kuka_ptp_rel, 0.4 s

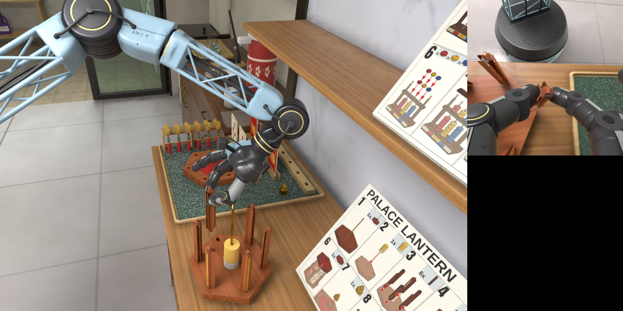R joints 5 60 -48 76 32 102 -117, 613 -310 957, -52 38 -77, 52 85 7, 8, tips 0 -17 175, 30 94 176, 0 14 176, -30 95 176. Torso joints 477. Base. Camera 174 -806 1533, 59 57 -57, 71 -70 3

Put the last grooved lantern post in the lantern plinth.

PTP_REL {A1 1.27, A2 1.09, A3 1.00, A4 -2.90, A5 -3.00, A6 -0.13, A7 -3.63}
GRIP(0.0)
